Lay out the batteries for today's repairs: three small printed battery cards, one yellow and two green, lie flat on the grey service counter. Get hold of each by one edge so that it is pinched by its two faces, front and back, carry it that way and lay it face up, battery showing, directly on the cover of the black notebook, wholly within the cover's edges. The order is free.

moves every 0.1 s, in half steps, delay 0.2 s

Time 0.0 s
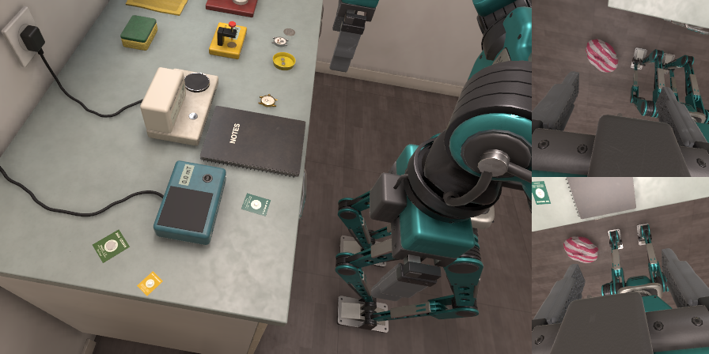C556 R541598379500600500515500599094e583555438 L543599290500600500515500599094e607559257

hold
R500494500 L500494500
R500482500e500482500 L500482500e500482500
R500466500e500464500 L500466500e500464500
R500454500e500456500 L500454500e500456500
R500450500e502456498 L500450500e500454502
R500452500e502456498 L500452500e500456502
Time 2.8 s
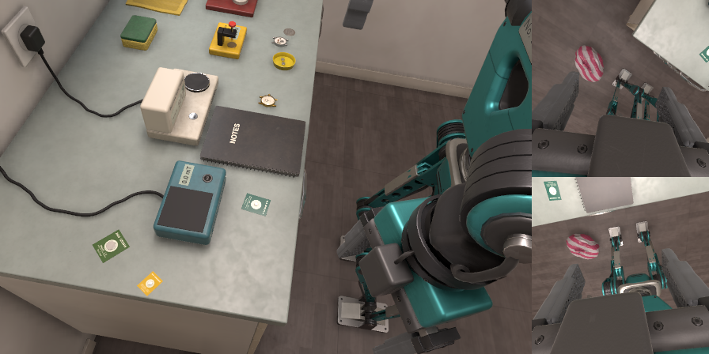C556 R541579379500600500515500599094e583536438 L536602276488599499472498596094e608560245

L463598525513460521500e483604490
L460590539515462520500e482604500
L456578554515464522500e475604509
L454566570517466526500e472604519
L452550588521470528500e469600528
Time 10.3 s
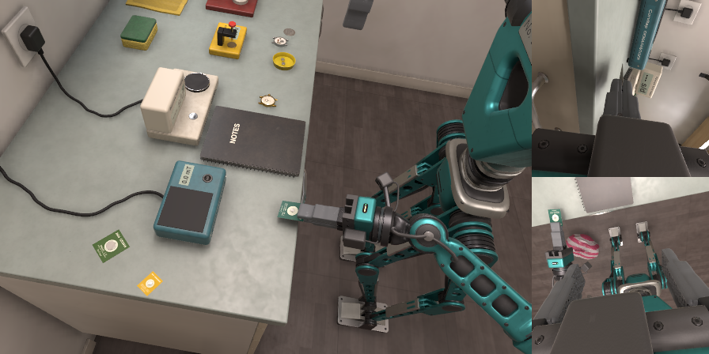C556 R541579379500600500515500599094e583536438 L530651331409531529470405509000e630639262

hold
hold
hold
L485492524500502498500
L470486550500504496500
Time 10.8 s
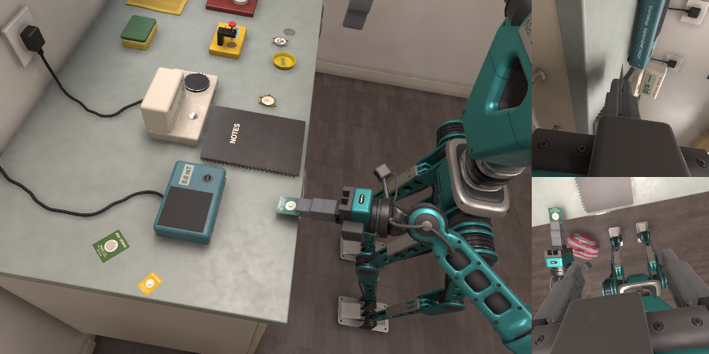C556 R541579379500600500515500599094e583536438 L529650331410535528467406511000e627639261

L457484565499504494500
L454486574499504494500e411538561
L451490580497504494500e412532569
L451496580497506494500e422528576
L451504580499506494500e433522577
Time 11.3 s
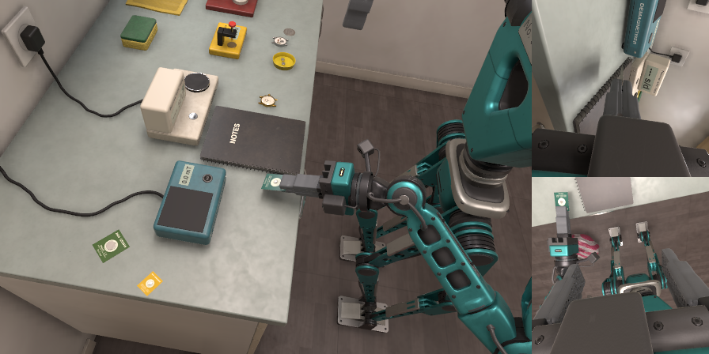C556 R541579379500600500515500599094e583536438 L521647344412538530464407512000e611647271

L453510576499504494500e440514574
L459514565497504494500
L468520552497504494500
L480520533499504494500
L490514517499504494513
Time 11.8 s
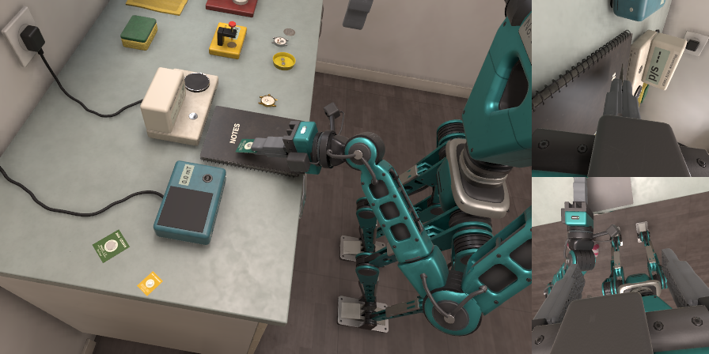C556 R541579379500600500515500599094e583536438 L508648365416543533460410516000e593652291

L497506506
hold
L500500500
L500500500
hold
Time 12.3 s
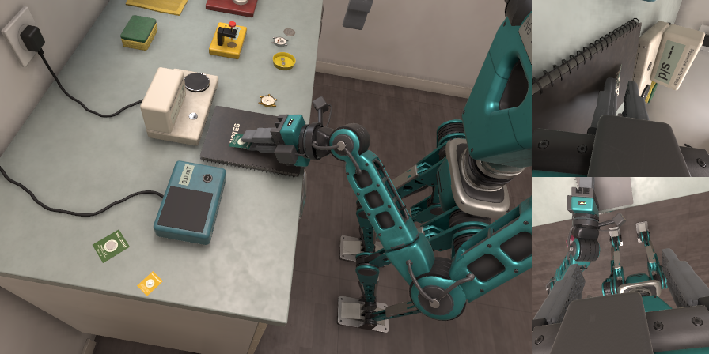C556 R541579379500600500515500599094e583536438 L505652370419547534457412518013e589652296

hold
L517498492
L528494485500500500507
L513476472498492498500
L485460461498484496500e478490499
L465456446500480496500e467482496
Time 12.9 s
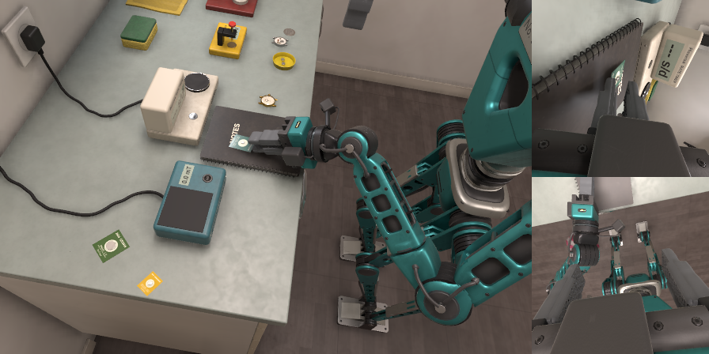C556 R541579379500600500515500599094e583536438 L508651368418547534456412517016e592652294

L454462431500480496500e471480489
L451472425499480494500e476480485
L450480421497480494500e478480484
L450486419498480496500e482482482
L448488420500480496500e482482484
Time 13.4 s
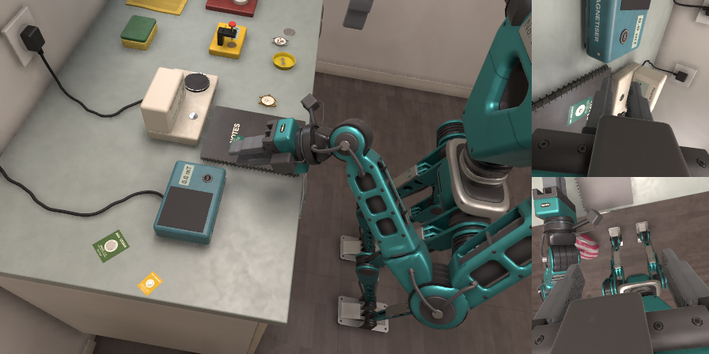C556 R541579379500600500515500599094e583536438 L498641351416551518450414510020e585648291

L448492420500478496500e482482486
L448496422500480496500e482482488
L450500419500480496500e485482490
L448502420500480496500e483482492
L450508421500480496500e481482494
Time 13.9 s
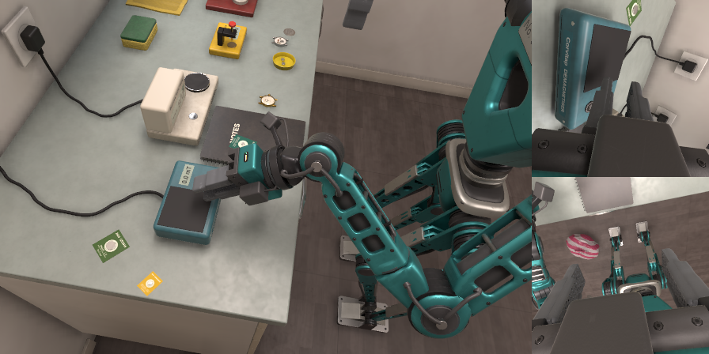C556 R541579379500600500515500599094e583536438 L484638329416555501445416500020e580643287

L450510421500480496500e481482496
L450514419502480496500e482482498
L451522423502480496500e480484502
L455528431500480496500e481486506
L463534440500480496500e481488510
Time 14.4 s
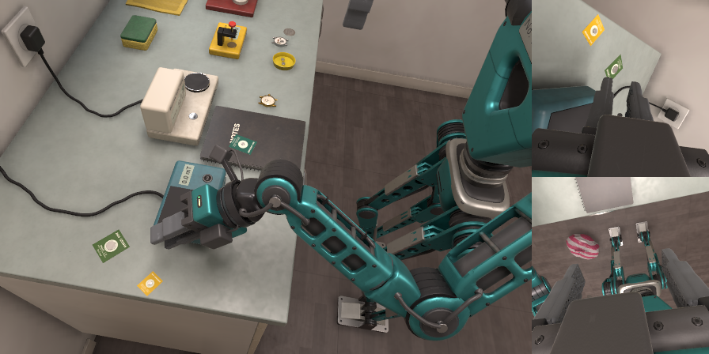C556 R541579379500600500515500599094e583536438 L470641307420558486443419489020e575638286

L473532457502480496500
L485528476502480496500
L495516491
hold
hold
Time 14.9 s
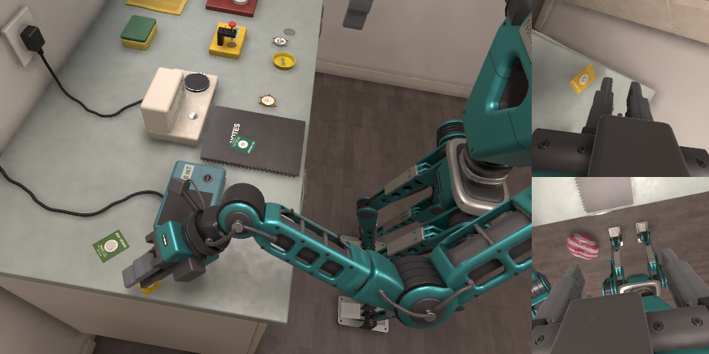C556 R541579379500600500515500599094e583536438 L462649295427562472442421478020e570635289

hold
L498520502500498500500
L498536502
L498536502
L500524500500502500500
L510512501500512500500
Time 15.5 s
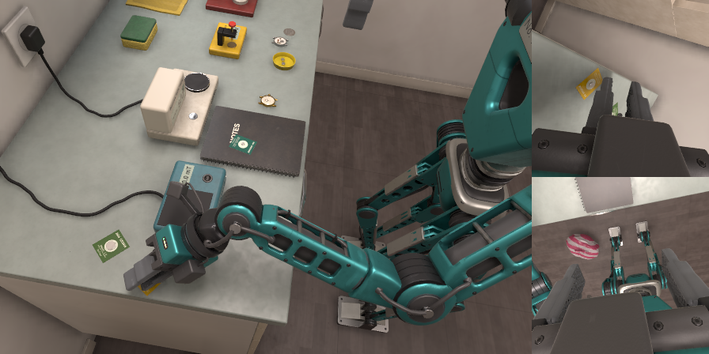C556 R541579379500600500515500599094e583536438 L462653295427562471443421477020e571637291

L525508503500520500500
L545510503500524500500
L563508505500526500500e563514436
L579508505500526500500e574508429
L589510505500526500500e582502428
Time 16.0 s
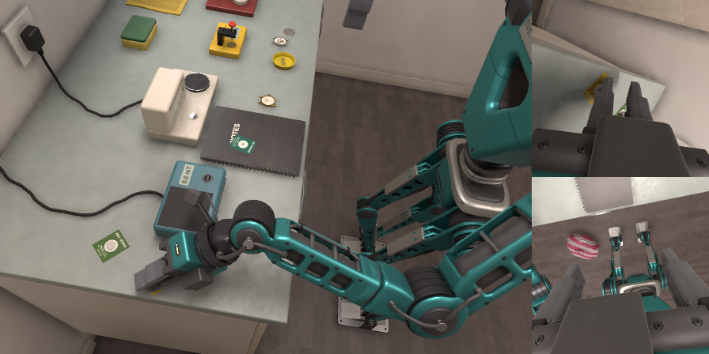C556 R541579379500600500515500599094e583536438 L466655295422560481442420485019e577639285

L593510507500526500500
L595510507500526498500
L593510505500526498500
L593510505500526498500
L595510507500526498500e581446436
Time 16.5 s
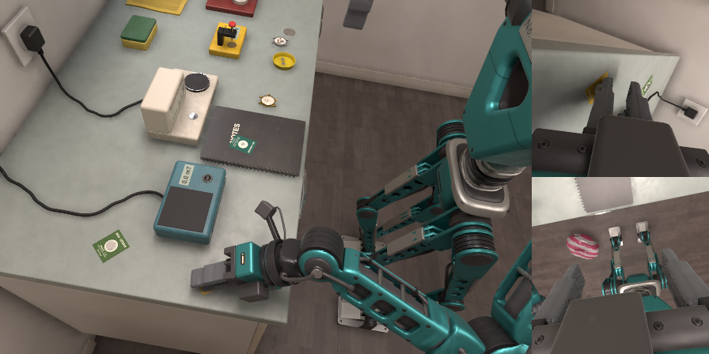C556 R541579379500600500515500599094e583536438 L489655297418558500442418499019e599639266

L593510507500526498500
L586510508500526498500
L575510507500526498500
L557510505500526498500
L537508504502524500500
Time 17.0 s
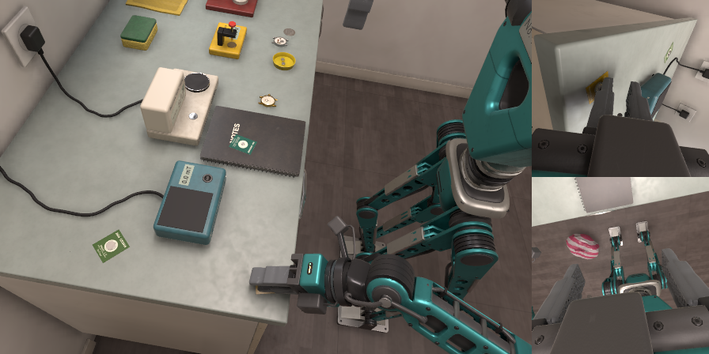C556 R541579379500600500515500599094e583536438 L513655298419556519446417513019e621626251

L521498504505508507500
L514488500508490515500
L522486497506482519500
L534490494504482518500
L541496491504482516500
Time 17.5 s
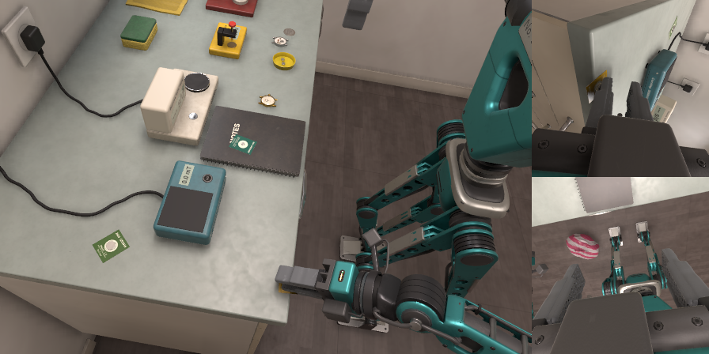C556 R541579379500600500515500599094e583536438 L522654299418549529454413516020e632621249

L539500491504484518500
L526510495504484518500
L512522499504484518500
L506528499502486518500
L506528499502486514500
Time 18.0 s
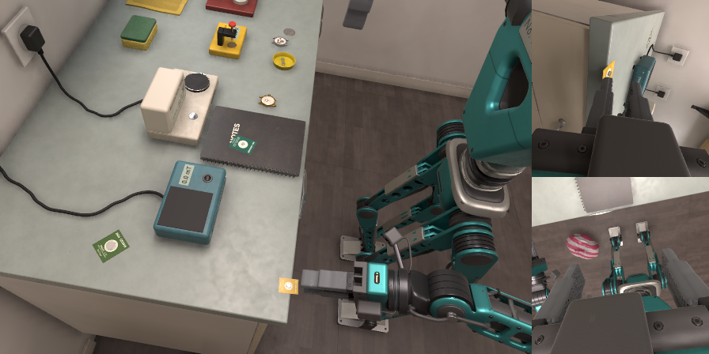C556 R541579379500600500515500599094e583536438 L531654297407533517467406506020e653636267

L504516500501492508500
L500506500500498504500
hold
hold
L484502500501500508500
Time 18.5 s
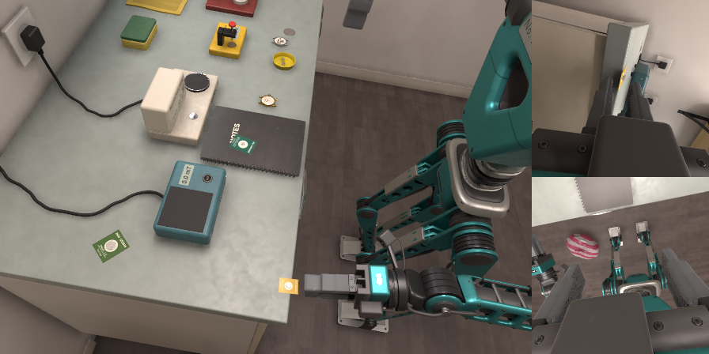C556 R541579379500600500515500599094e583536438 L532659297403522508478403502020e658644283

L470502500502500516500
L476502499502500514500
L490498499501500508500
L498498500500500504500
hold
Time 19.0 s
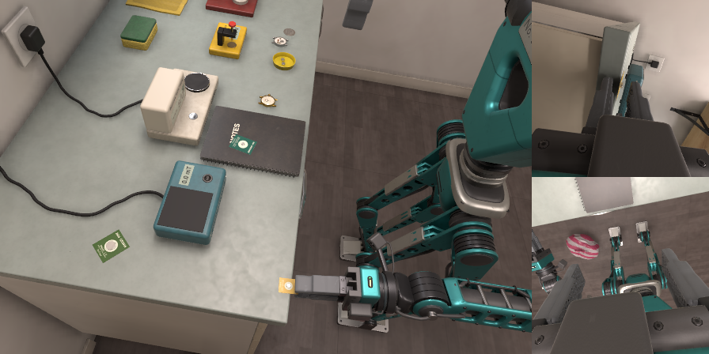C556 R541579379500600500515500599094e583536438 L527659297401514508486401501020e655647285

hold
L500500500500500500480
hold
hold
hold
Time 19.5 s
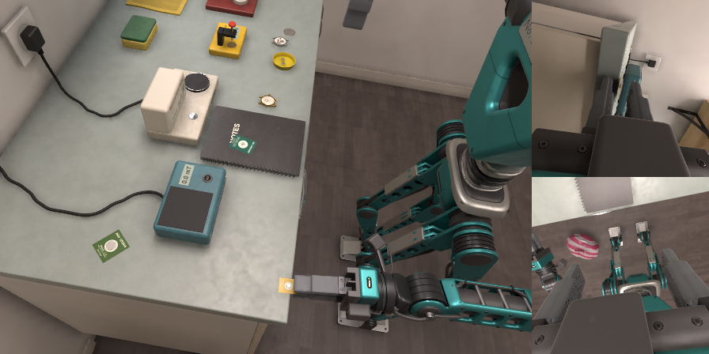C556 R541579379500600500515500599094e583536438 L527659297401512508488401501020e655647285

hold
hold
L500500500500500498500
L498490500499500488500
L496476502497500476500
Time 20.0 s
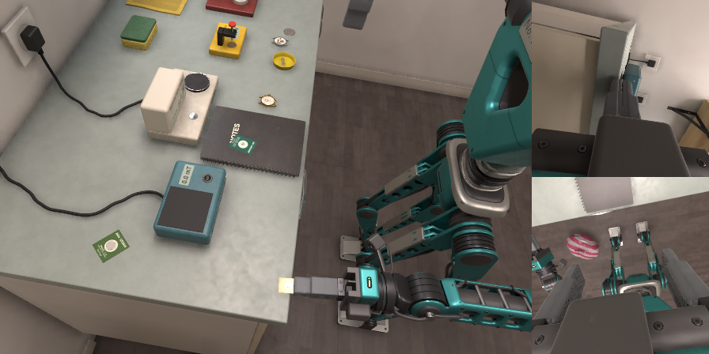C556 R541579379500600500515500599094e583536438 L527659297401512508488401501000e655647285

L488462514498500470500e460492452
L481458522499500472500e440500455
L486472518498500482500
hold
hold
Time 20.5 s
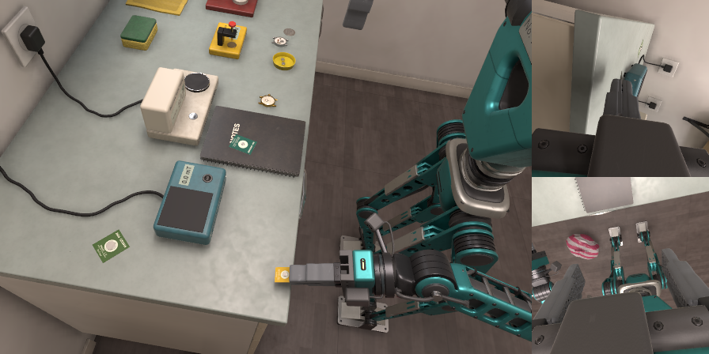C556 R541579379500600500515500599094e583536438 L524651300406533508467406502000e647646277

L500500500
L498500504
L500494530500506496500
L499488561499514494500
L498488583499518492500
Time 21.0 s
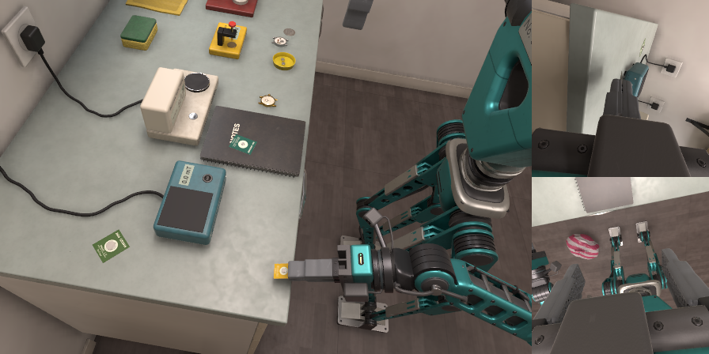C556 R541579379500600500515500599094e583536438 L524650302407535508465406503000e645647276

L497490593499518492500e449520510
L497492597499516492500e444524519
L500492599499516492500e441526527
L500494599497518492500e440524535
L498496599497518492500e440522541
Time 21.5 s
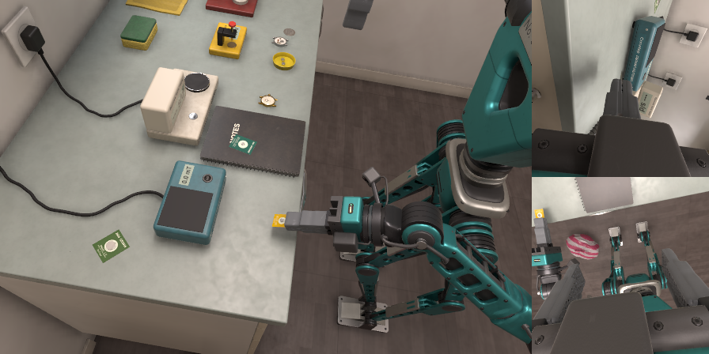C556 R541579379500600500515500599094e583536438 L524648325412542522460409510000e633652279

L498500599499518492500e441522547
L500500599499518492500e444520553
L500502599497518492500e446514555
L498504599497518492500e448510557
L498510599497518492500e453508558
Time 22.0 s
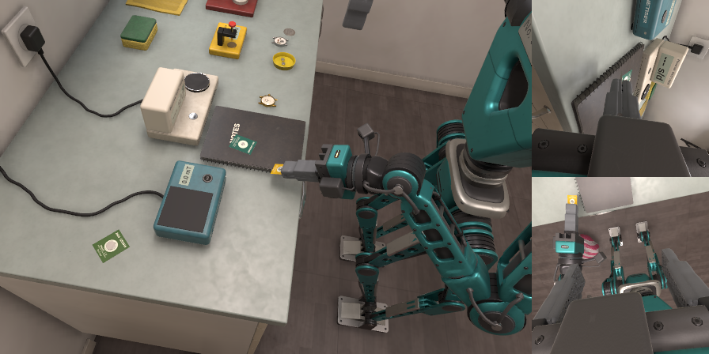C556 R541579379500600500515500599094e583536438 L523647353420548535455412519000e617658291

L499512595497516494500e458504555
L500514583495516495500
L500516566495518493500
L499516544497518492500
L501512524497516494513
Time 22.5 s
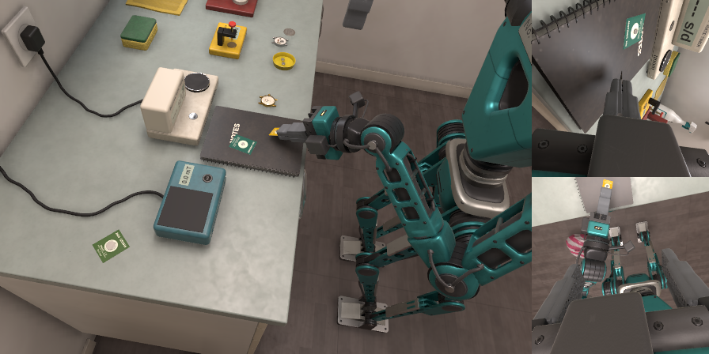C556 R541579379500600500515500599094e583536438 L523650377429555544454416530000e604660306

L501506510498510496500
hold
hold
hold
hold
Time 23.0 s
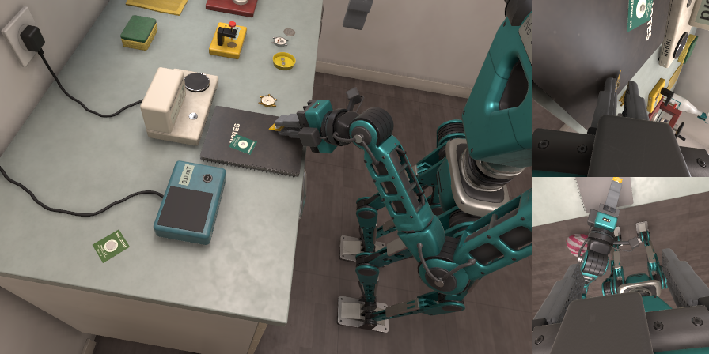C556 R541579379500600500515500599094e583536438 L523652383436559550454419536013e600659308

hold
hold
L515498490
L523492477500500500507
L500474470500498500500
L468460468500494500500
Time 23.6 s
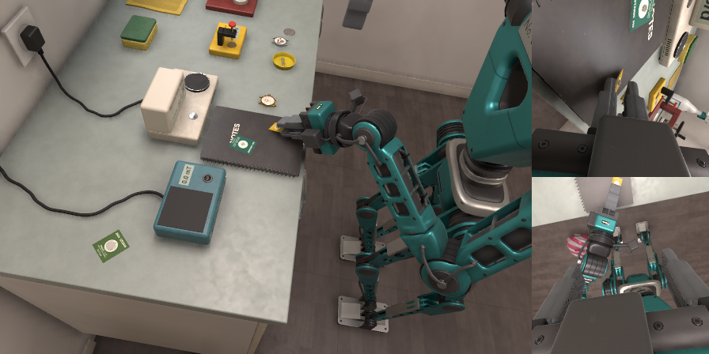C556 R541579379500600500515500599094e583536438 L525652381436559550454419536013e601659307

L443458458500492498500
L429464446500492498500e444476483
L422470441500494500500
L418478439498494500500
L418484439498492500500
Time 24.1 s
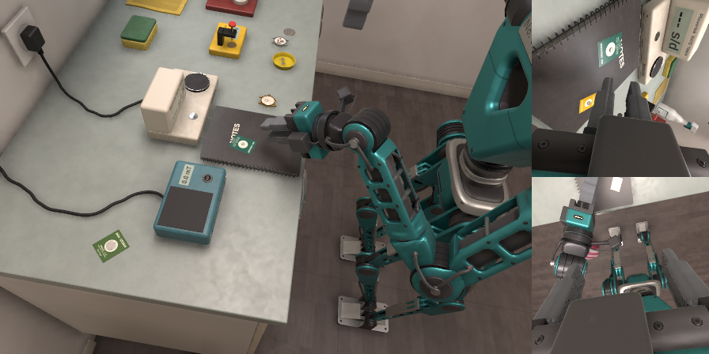C556 R541579379500600500515500599094e583536438 L513642369434559546451419533020e593655304

L418488439500492500500
L418490437500494500500
L418494437500492498500
L418496439500492498500
L418500439500492500500
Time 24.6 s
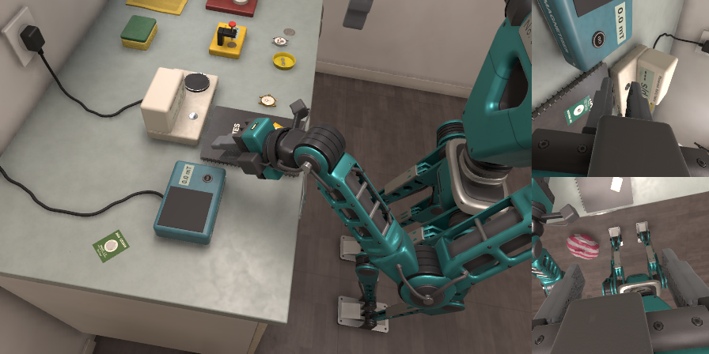C556 R541579379500600500515500599094e583536438 L490638352431560541449420530020e581648299

L418502437498492500500
L420504437498492500500
L418508439500494500500
L418512439500494500500
L420516439498492500500
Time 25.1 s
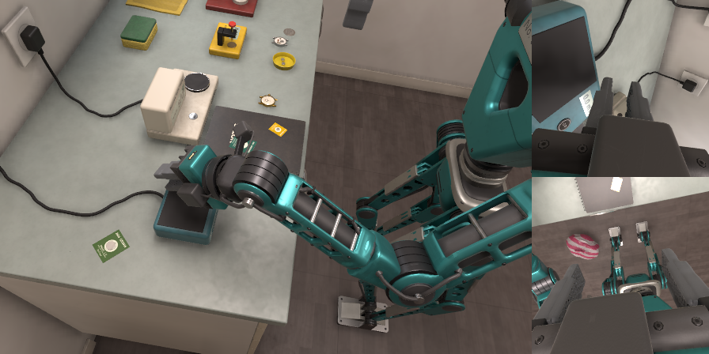C556 R541579379500600500515500599094e583536438 L467639335429561536446421527020e571639297

L422520439498492500500
L427526444500492500500
L436532453500492500500
L456534467498492498500
L474530481498494498500
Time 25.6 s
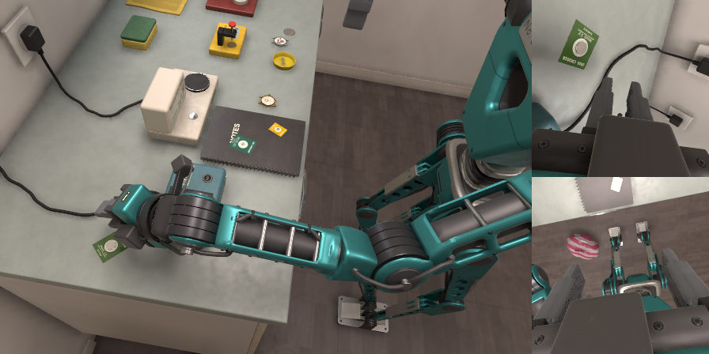C556 R541579379500600500515500599094e583536438 L446644319427561532444421523020e559627299

L487518493498496500500
hold
hold
hold
L500520500
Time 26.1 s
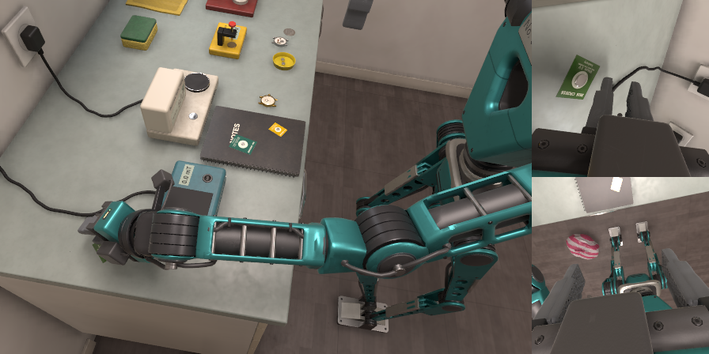C556 R541579379500600500515500599094e583536438 L441649315426562528442421522020e555620302

L500536500
L500536500
L502524500500498500500
L509512493500492500500
L521508487500486500500
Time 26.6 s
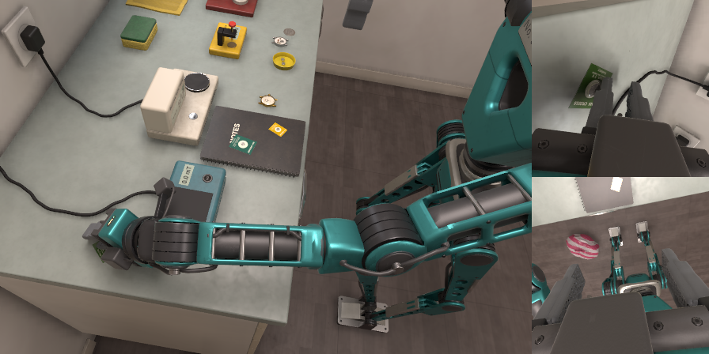C556 R541579379500600500515500599094e583536438 L441655315426562528442421522020e555620303

L540508479500484500500e546558466
L561508473500482500500
L577508471500482500500
L587508469502482500500
L591508469500482500500
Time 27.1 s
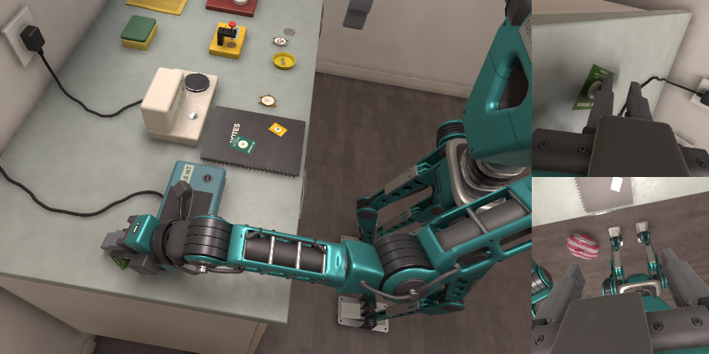C556 R541579379500600500515500599094e583536438 L451655311422560518442420514019e564632297

L591508471500482498500
L591510473500482498500
L594510475500482498500
L594510477500482498500
L594510477500482498500e581528486
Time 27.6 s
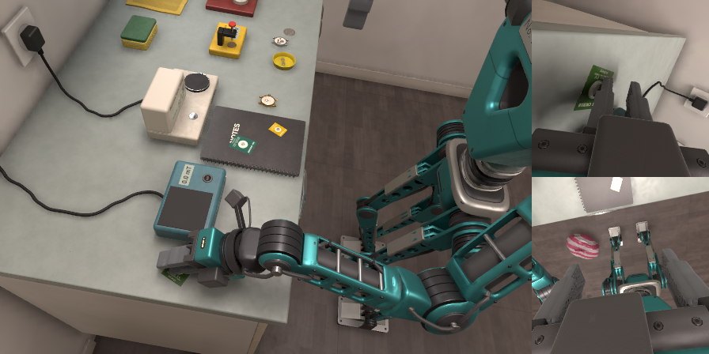C556 R541579379500600500515500599094e583536438 L475655303419558505442418504019e586647289

L594510479500482498500e581524490
L594510479500482498500e582520498
L594510481500482498500e583518504
L594510481500482498500e582514508
L587510484500480496500e576512513
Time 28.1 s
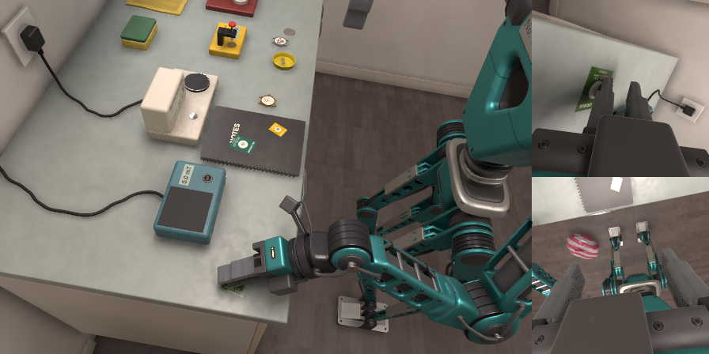C556 R541579379500600500515500599094e583536438 L499655298417556492444417494019e608655286

L575510485500480496500
L555510487500482498500
L535508492500484500500
L520498496497498508500
L514488500496514517500
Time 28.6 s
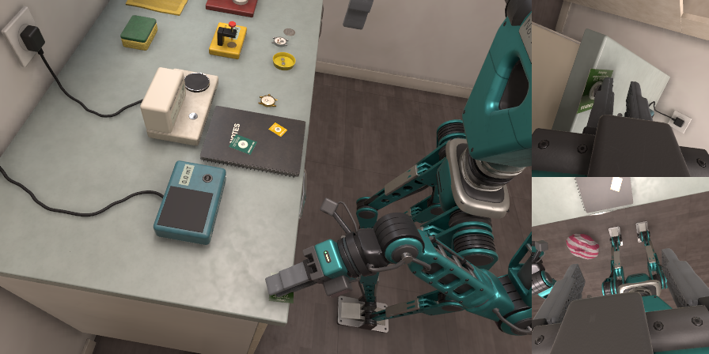C556 R541579379500600500515500599094e583536438 L518655295419555479447416486019e626658291

L526488501496522521500
L543492503496522519500
R500500500 L553496504498520516500e593456467
L549498502498520518500e587450469
L530510502498518518500e564458478
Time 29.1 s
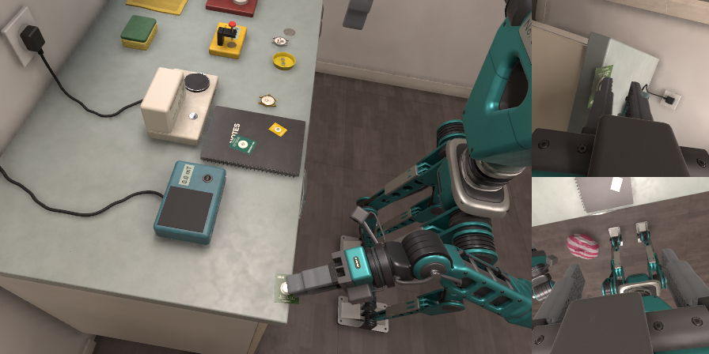C556 R541579379500600500515500599094e583536438 L526653295409541489459409495020e642653287

L514522500500516516500e539470485
L506528501500518516500
L504526500500516516500
L504516500501510510500
L502506502500504504500
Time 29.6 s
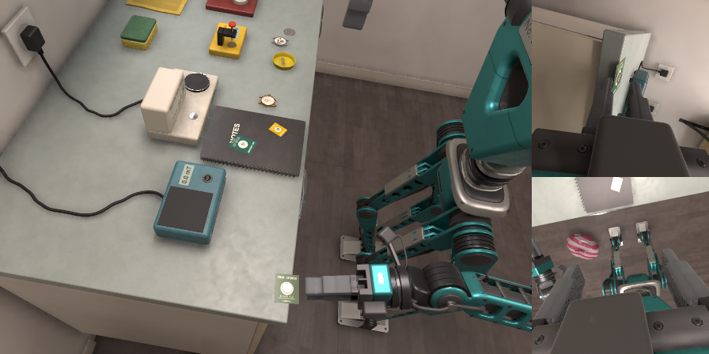C556 R541579379500600500515500599094e583536438 L532657295404526505474403501020e658643280

hold
hold
L482500502501500510500
L466500502502500518500
L472500501502500516500
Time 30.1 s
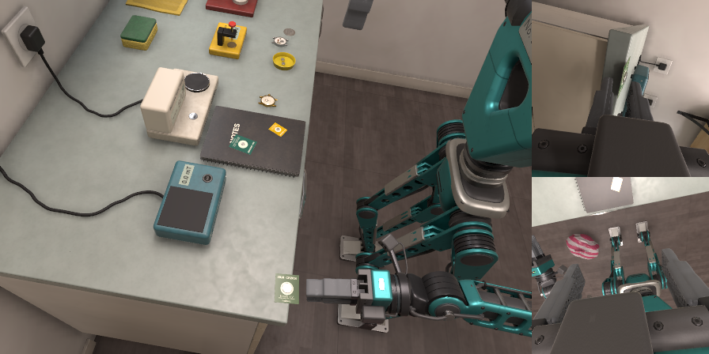C556 R541579379500600500515500599094e583536438 L532659295403522508478402502020e659642279

L488498499
L498498500
hold
hold
L500500500500500502480
hold
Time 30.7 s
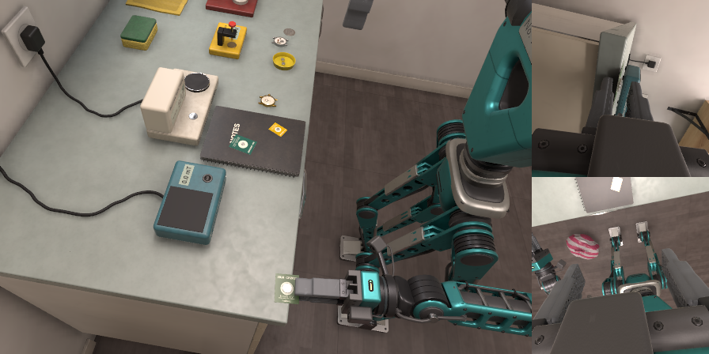C556 R541579379500600500515500599094e583536438 L528659296401513508487401501020e655646283

hold
hold
hold
hold
L500498500500500498500
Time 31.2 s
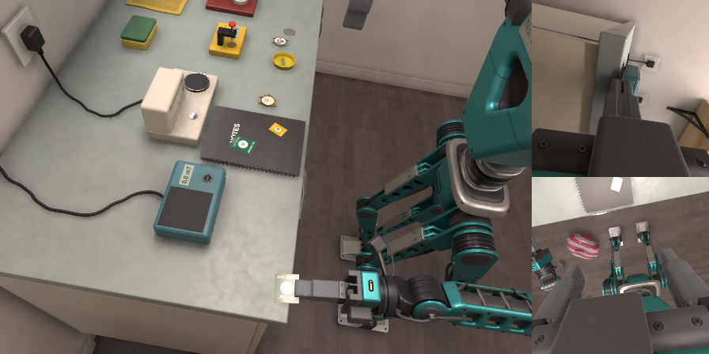C556 R541579379500600500515500599094e583536438 L528658296401512508488401501000e655646284

L500488498499500488500
L498474500497500476500
L488462514498500470500
L479458525499500472500
L484474520498500482500
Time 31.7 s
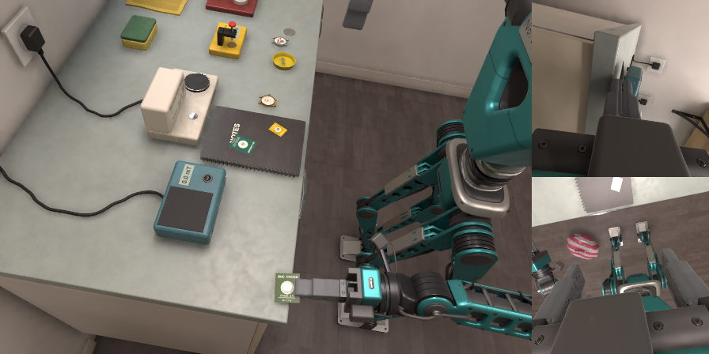C556 R541579379500600500515500599094e583536438 L527656296403521508479402502000e654644278

hold
L502500500
hold
L498498504e495498495
L500494530500504498500
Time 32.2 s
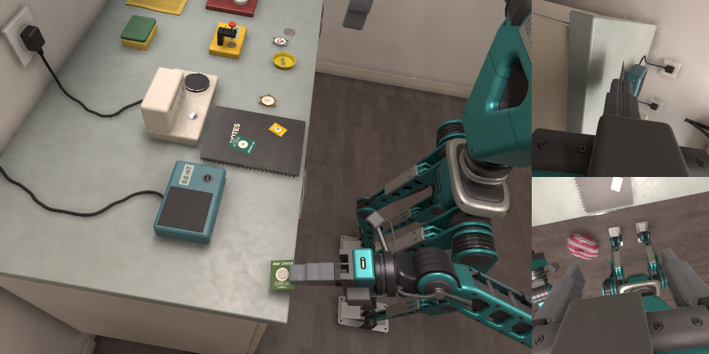C556 R541579379500600500515500599094e583536438 L525650299406534508466406503000e645644272

L499488559500508496500
L499486579499510494500
L498488589499510494500e455530528
L499492595499510494500e452532534
L499494595500512496500
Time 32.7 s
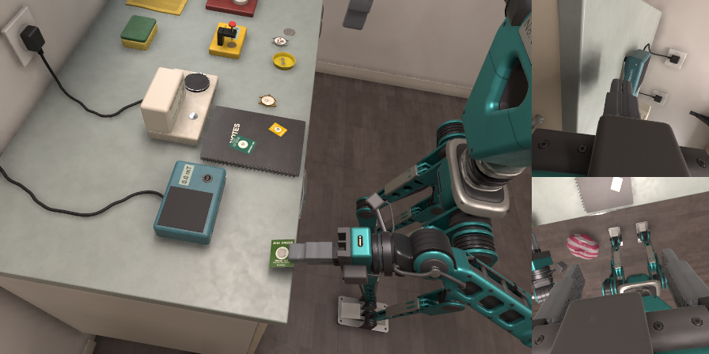C556 R541579379500600500515500599094e583536438 L524648310408537512464407505000e640647274

L499496595500512496500
L499498595499510494500
L497500597499510494500e453528558
L497504595499512494500
L499508593499512494500
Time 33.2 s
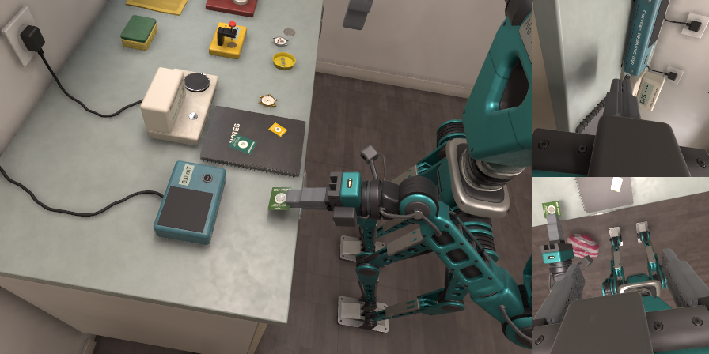C556 R541579379500600500515500599094e583536438 L524646336411541520460409509000e627656287

L501512593499512494500
L500516581498512496500e473510547
L500518564498510496500e477506531
L501516542499510494500
L501510524499510494513
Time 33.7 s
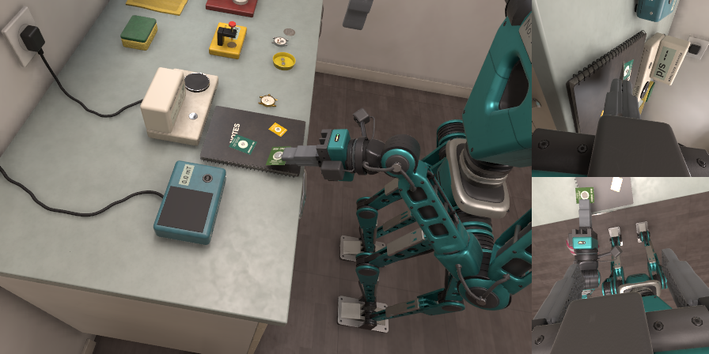C556 R541579379500600500515500599094e583536438 L524649361416546529457411515000e618661303

hold
L500502502
hold
hold
hold
